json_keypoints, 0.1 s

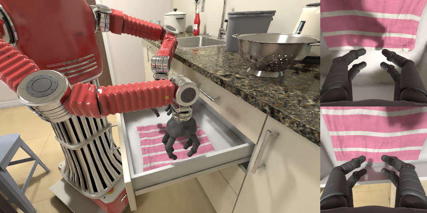R 608 2 698, 0 0 -100, 71 70 0, 35, tips 18 -26 146, 18 26 147, -18 27 146, -18 -26 147. L 416 196 697, -1 0 -100, -71 -71 1, 36, tips 18 26 147, 18 -26 147, -18 -26 147, -18 26 147. Camera 778 -373 1122, -47 72 -51, 85 53 -4
{"right": {"points": [608.0, 2.4, 818.0, 588.5, -17.3, 698.0, 627.8, 21.6, 697.9], "thumb": [18.4, -25.6, 146.2], "index": [18.4, 25.7, 146.5], "middle": [-18.4, 26.6, 146.1], "ring": [-18.4, -25.9, 146.5]}, "left": {"points": [416.4, 196.6, 817.0, 395.8, 176.6, 697.2, 435.5, 216.2, 696.9], "thumb": [18.4, 26.3, 146.9], "index": [18.4, -25.7, 146.8], "middle": [-18.4, -25.7, 146.8], "ring": [-18.4, 25.8, 146.8]}}

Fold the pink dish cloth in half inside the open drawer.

{"right": {"points": [608.5, 3.2, 815.4, 589.3, -16.4, 695.3, 628.7, 22.6, 695.5], "thumb": [18.4, -26.1, 146.3], "index": [18.4, 25.2, 146.1], "middle": [-18.4, 27.2, 146.1]}, "left": {"points": [418.6, 196.2, 815.1, 398.2, 176.3, 695.2, 437.6, 215.6, 694.9], "thumb": [18.4, 26.4, 146.9], "index": [18.4, -25.8, 146.8], "middle": [-18.4, -25.8, 146.8], "ring": [-18.4, 25.9, 146.8]}}
